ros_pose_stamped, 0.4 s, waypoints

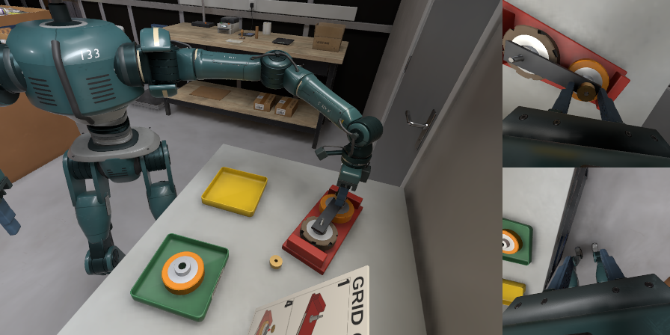R 453 -88 206, 0 -1 -100, 0 -100 1, 51. L 404 659 88, -1 0 -100, -79 61 1, 44. Base. Camera 837 263 583, -76 22 -61, 25 97 4
right_pose: {position: {x: 0.4532, y: -0.0878, z: 0.2064}, orientation: {x: 1.000, y: 0.000, z: 0.002, w: 0.003}}
right_gripper: {position: 0.0505}
left_pose: {position: {x: 0.4038, y: 0.6594, z: 0.0881}, orientation: {x: 0.439, y: -0.898, z: -0.001, w: 0.004}}
left_gripper: {position: 0.0443}
base: {forward: 0.0000, left: 0.0000, turn_left: 0.000}

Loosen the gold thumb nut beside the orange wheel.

right_pose: {position: {x: 0.4533, y: -0.0878, z: 0.2065}, orientation: {x: 1.000, y: 0.000, z: 0.002, w: 0.003}}
left_pose: {position: {x: 0.4037, y: 0.6591, z: 0.0886}, orientation: {x: 0.440, y: -0.898, z: -0.001, w: 0.004}}
left_gripper: {position: 0.0061}
base: {forward: 0.0000, left: -0.0001, turn_left: 0.000}
